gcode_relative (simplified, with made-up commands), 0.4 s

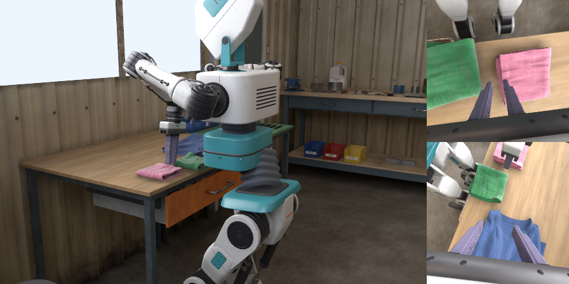R 398 -284 961, 0 34 -94, 98 17 6, 70. L 372 -15 841, 0 15 -99, 0 99 15, 26. Base. Camera -670 1351 1303, 51 -83 -22, -85 -52 0

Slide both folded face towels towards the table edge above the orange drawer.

T2 G91 G1 X0.6 Y6.1 Z34.2 A-7.7 B0.1 C-9.6 S40.1
